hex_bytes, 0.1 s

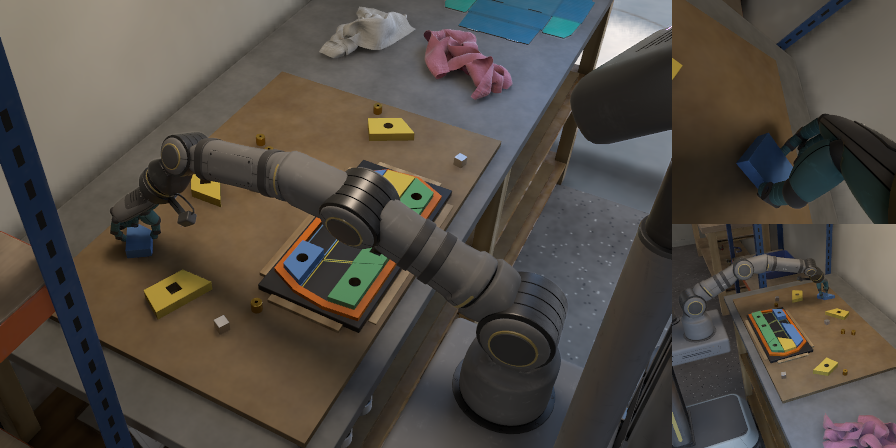R -329 922 938, -3 98 21, -99 0 -14, 23, tips 13 14 104, 13 63 105, 5 36 58. Base. Camera 1798, 1 69 73, 100 -1 0

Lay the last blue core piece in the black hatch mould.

7E5800797800800800E458008008008008008008008007EF800800800
